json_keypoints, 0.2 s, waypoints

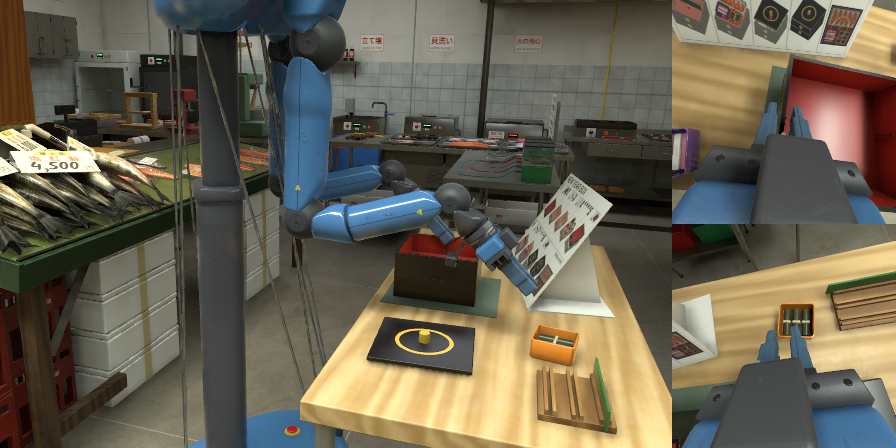R 469 -441 949, 62 -36 -69, -50 -87 0, 20. L 471 -34 933, 61 -37 -70, -51 -86 1, 22. Base. Camera -138 -1411 1345, 21 94 -25, 98 -21 2
{"right": {"points": [394.7, -397.5, 1032.1, 479.5, -423.1, 948.8, 459.4, -458.1, 948.8]}, "left": {"points": [397.6, 10.2, 1017.6, 460.1, -51.6, 933.4, 481.2, -15.6, 932.9]}, "base": [0.0, 0.0, 0.000]}

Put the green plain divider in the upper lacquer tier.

{"right": {"points": [397.8, -399.4, 1032.9, 481.2, -429.4, 949.5, 459.2, -463.3, 949.5]}, "left": {"points": [398.2, 12.3, 1034.4, 460.8, -49.5, 950.1, 481.9, -13.5, 949.7]}, "base": [0.1, 0.1, 0.000]}
